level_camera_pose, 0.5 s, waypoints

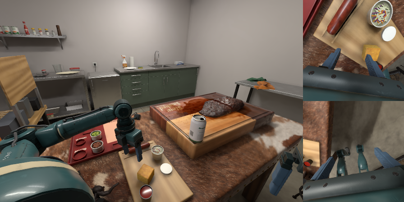R 303 264 129, 0 100 0, 80 0 -61, 110. L -78 408 389, 13 99 -6, 79 -14 -59, 69. Base. Camera 494, 0 39 92, 100 0 0
R576566282500600500580500439110 L480602347513599494579486441069 B500500500

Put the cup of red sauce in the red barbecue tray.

L498599326508599494577489437069
